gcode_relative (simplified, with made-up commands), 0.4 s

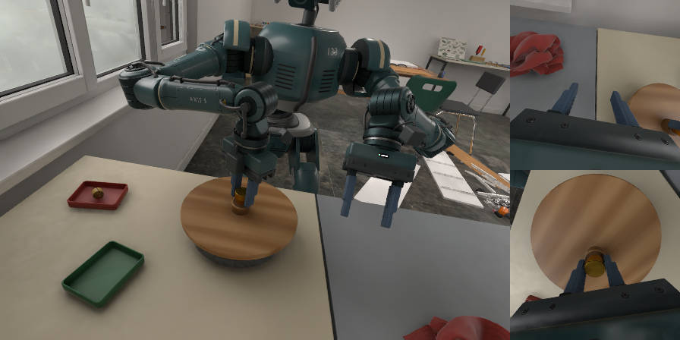R 466 -190 104, -1 -2 -100, 77 63 -2, 33. L 585 17 165, 57 -22 -79, -36 -93 -1, 60. Base. Camera 914 -251 460, -83 15 -54, 10 99 12

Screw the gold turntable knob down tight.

T1 G91 G1 X-0.9 Y0.1 Z-0.1 A0.1 B0.1 C-31.7 S43.6
